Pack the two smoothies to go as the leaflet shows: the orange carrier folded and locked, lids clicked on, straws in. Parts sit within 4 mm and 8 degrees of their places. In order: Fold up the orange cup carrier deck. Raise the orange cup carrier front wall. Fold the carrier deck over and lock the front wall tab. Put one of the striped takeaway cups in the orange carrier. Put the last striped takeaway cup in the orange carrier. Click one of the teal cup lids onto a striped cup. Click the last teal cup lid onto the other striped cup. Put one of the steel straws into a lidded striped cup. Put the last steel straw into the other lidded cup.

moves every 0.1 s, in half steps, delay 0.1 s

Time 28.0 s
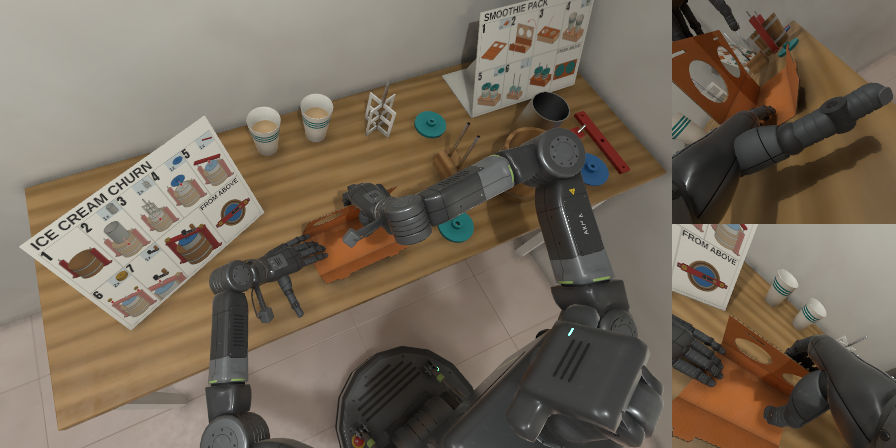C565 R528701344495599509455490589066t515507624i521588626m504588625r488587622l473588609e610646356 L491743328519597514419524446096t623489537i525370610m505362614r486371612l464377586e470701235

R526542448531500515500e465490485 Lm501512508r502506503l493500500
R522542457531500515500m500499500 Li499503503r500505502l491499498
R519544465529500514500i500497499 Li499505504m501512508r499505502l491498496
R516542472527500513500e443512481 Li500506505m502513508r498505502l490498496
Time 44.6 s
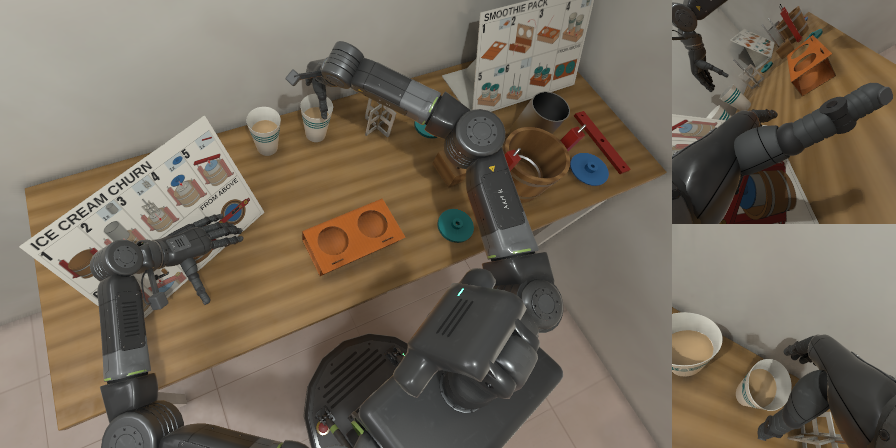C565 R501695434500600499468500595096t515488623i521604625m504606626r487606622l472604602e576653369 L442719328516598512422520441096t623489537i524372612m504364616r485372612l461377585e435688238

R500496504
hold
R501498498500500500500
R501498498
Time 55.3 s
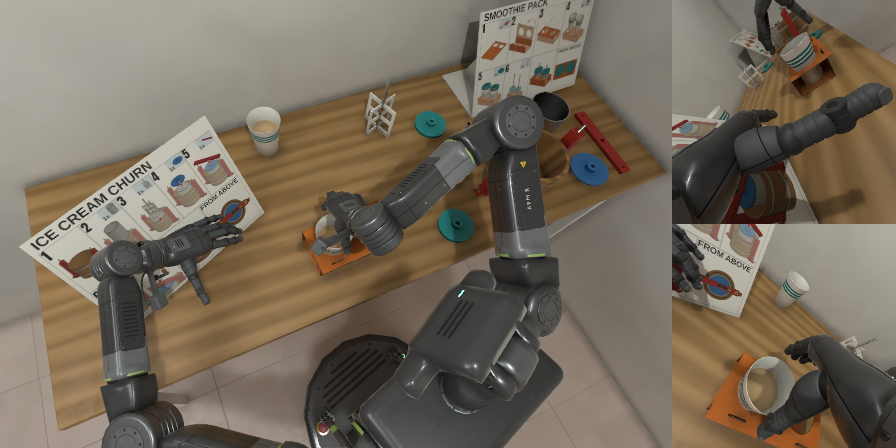C565 R514698342500600500459500591096t516488623i521605625m504606626r487606622l472604602e588635365 L442719328516598512422520441096t623489537i524372612m504364616r485372612l461377585e435688238

Re505486493
hold
hold
hold
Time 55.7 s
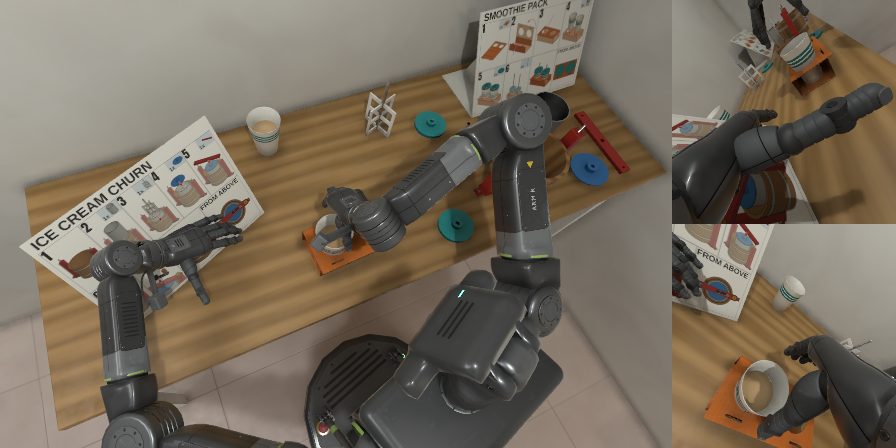C565 R514696342500600500459500591096t515488623i521604625m504606626r487606622l472604602e588633364 L442719328516598512422520441096t623489537i524372612m504364616r485372612l461377585e435688238

hold
hold
R502498501
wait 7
R518498508500496500500 L504488484497488501500t495508519i498516510m500530510r502521509l506509511
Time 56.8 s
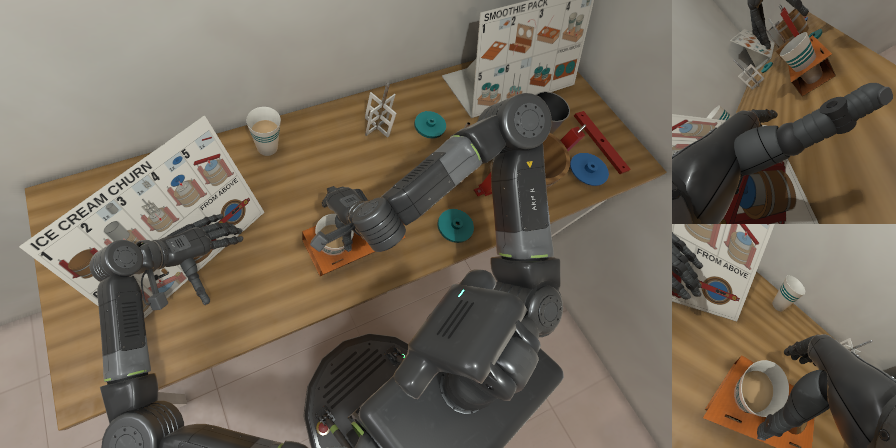C565 R514696342500600500459500591096t515488623i521604625m504606626r487606622l472604602e588633364 L442719328516598512422520441096t623489538i524372612m504365616r485373613l461377585e435688238

R537498515500490500500 L508480471497478501500t477519548i498520511m500530509l510518517
R560498527499484502500 L511474459497468501500t451524566i498519510m500523506l509515514
R576498536499480502500 L513470453496464500500t423518561l504508506
R590498544500476500500 L513470453493464501500t418505539l502504503
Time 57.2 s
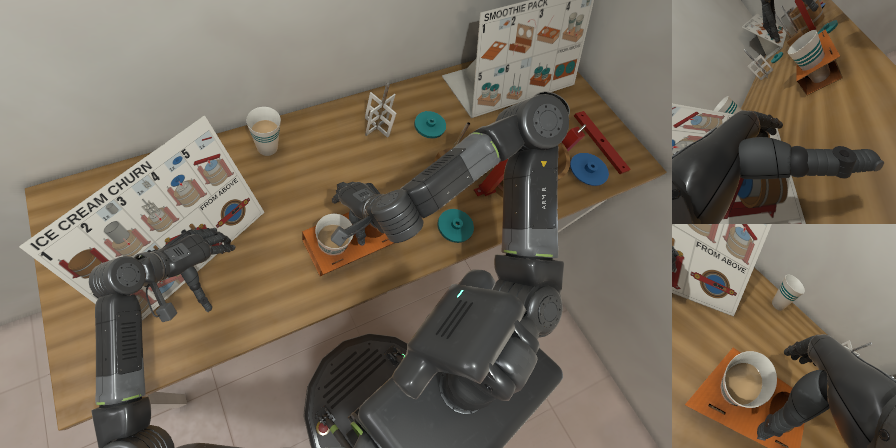C565 R525696348500600500450500586096t516488623i521604625m504606626r487606622l472604602e606638367 L443715320513598513436518425096t576515606i521393624m504393625r487393621l471394601e433686224

R596498546500474500500 L512470455493464501500
R597500547500474500500 L511470453494462500500
R596498546500474500500 L511470453496462500500t489498501
R589498541501474498500 L511472453496464500500t494499500
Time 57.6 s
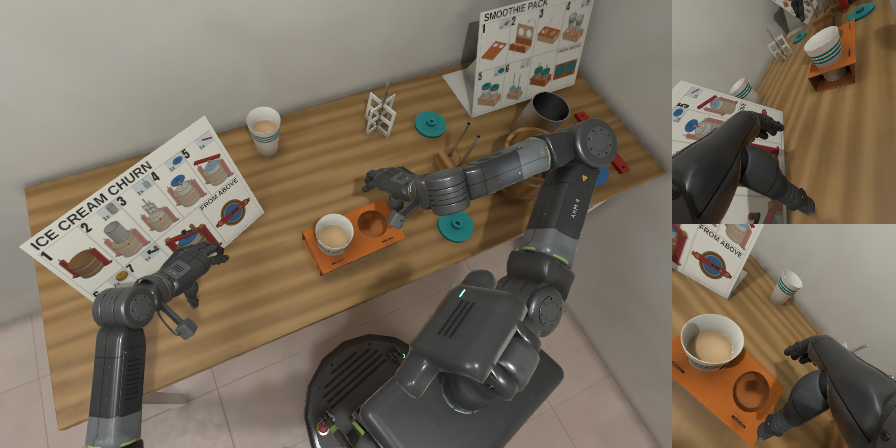C565 R545696358499600500434500575096t516488623i521604625m504606626r487606622l472604602e638653363 L445709310509599511459514410096t519513623i521396625m504394625r487393621l472396602e433682209

R580498537501478498500 L511472453496464500500
R561500530500484500500 L508472454494464500500
R541498521500488500500 L508470454493464501500
R522498509 L509470452493462501500
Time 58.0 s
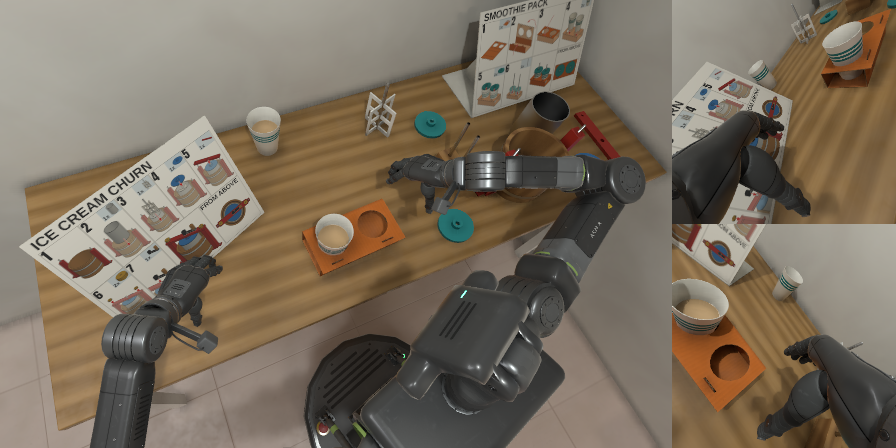C565 R559696364499600500425499566096t516488623i521604625m504606626r487606622l472604602e655665354 L447703301505599509484510402096t515512623i521396625m504394625r487393621l472396602e435677198

L509472452494462500500
L508472454494464500500
L508470454495464502500
L508472454495464502500
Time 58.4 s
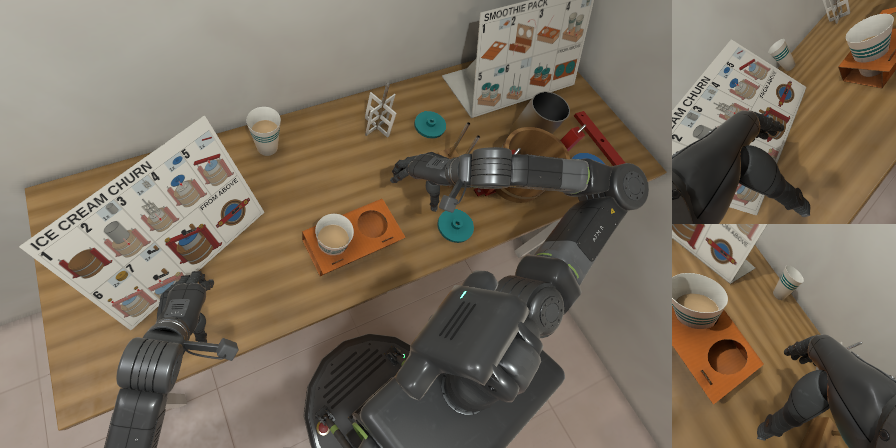C565 R559696365500600500424500565096t516488623i521604625m504606626r487606622l472604602e655666353 L449697290502600506511506401096t515512623i521396625m504394625r487393621l472396602e438673189

L508472454494462500500
L508472454494462500500
L508472454493464501500
L508474460493470501500
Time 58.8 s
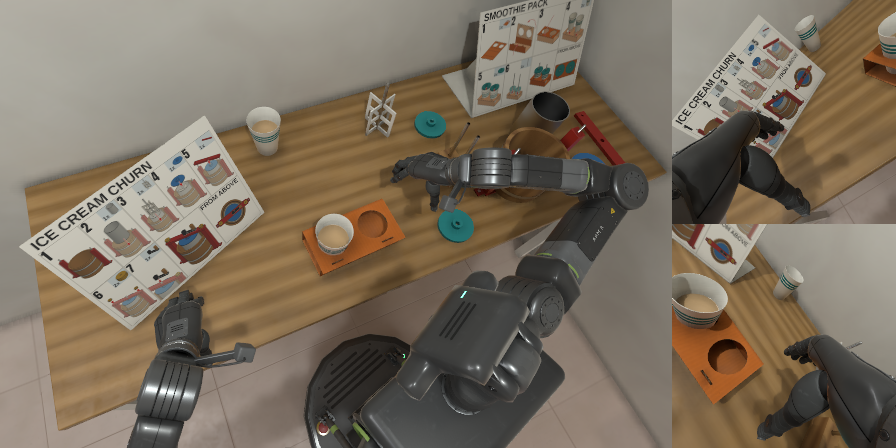C565 R559696365500600500424500565096t516488623i521604625m504606626r487606622l472604602e655666353 L450692280500600502538502408096t515512623i521396625m504394625r487393621l472396602e441671185

L507478468496476500500
L505488483498486499500
L502496494498494499500
hold
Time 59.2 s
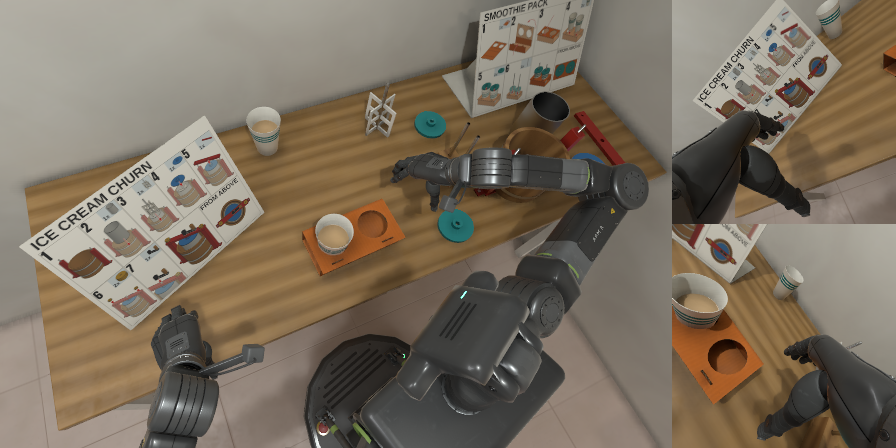C565 R560696365500600500424500565096t516488623i521604625m504606626r487606622l472604602e655666353 L451689276500600501549501413096t515512623i521396625m504394625r487393621l472396602e441670184

hold
hold
hold
R499498502
L497500501
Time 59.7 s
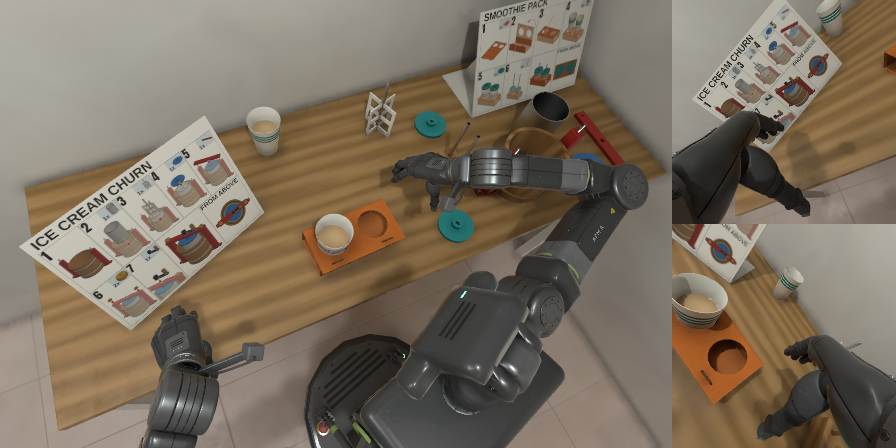C565 R559696365500600500424500565096t516488623i521604625m504606626r487606622l472604602e655666353 L451689276500600500549500413096t515512623i521396625m504394625r487393621l472396602e441670185

hold
R498500499
hold
hold
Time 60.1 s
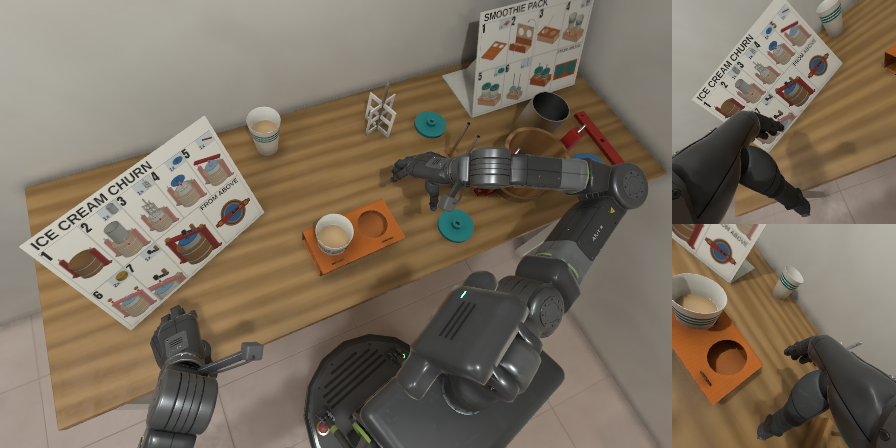C565 R559696365500600500424500566096t516488623i521604625m504606626r487606622l472604602e655665353 L451689276500600500549500413096t515512623i521396625m504394625r487393621l472396602e441670185

B501502500
B503512500
B506526500
B510540499
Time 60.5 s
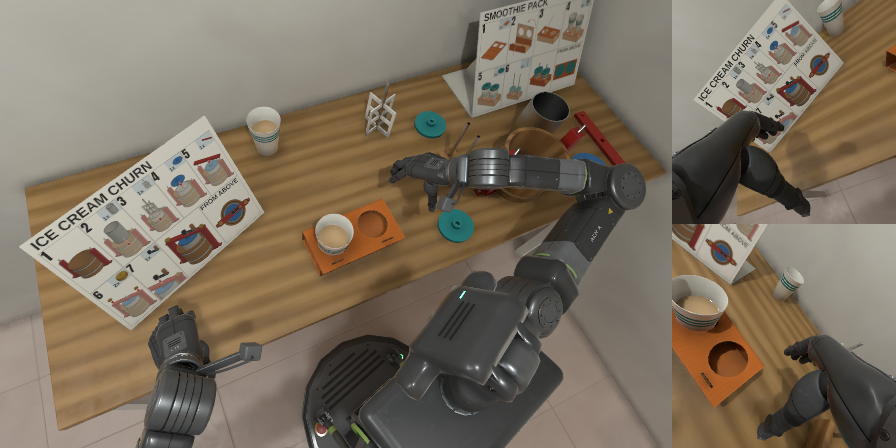C565 R556697363499600500425499566096t515488623i521604625m504606626r487606622l472604602e650665351 L448688275499600500549500413096t515512623i521396625m504394625r487393621l472396602e436670182

B513550499
B514555499
B514554499
B512548499
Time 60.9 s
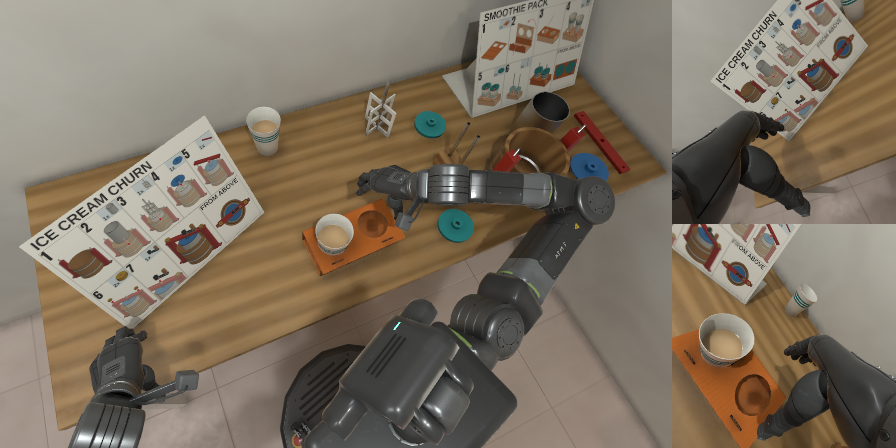C565 R533696352500600501425500566096t516488623i521604625m504606626r487606622l472604602e629665341 L424690264500600500549500413096t515512623i521396625m504394625r487393621l472396602e415670173

B510538499
B506524500
hold
hold
